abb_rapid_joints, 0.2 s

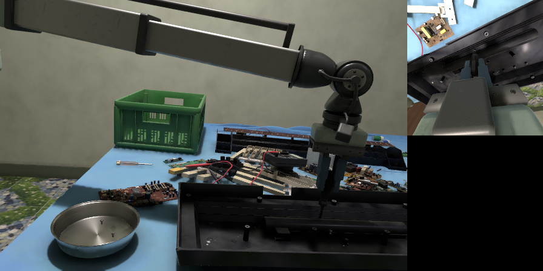R joints 16 83 282 281 1 -83 -94, 1062 -294 105, 0 1 -100, 98 -22 0, 18. Camera 746 -846 342, 9 96 -26, 99 -7 8
MoveAbsJ [16.3,82.8,282.0,281.2,0.8,-82.8,-93.6], vmax, fine, tool0;
g_MoveTo 18.0;

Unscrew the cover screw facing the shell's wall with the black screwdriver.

MoveAbsJ [16.3,82.0,283.8,283.1,0.8,-82.2,-106.1], vmax, fine, tool0;
g_MoveTo 9.7;
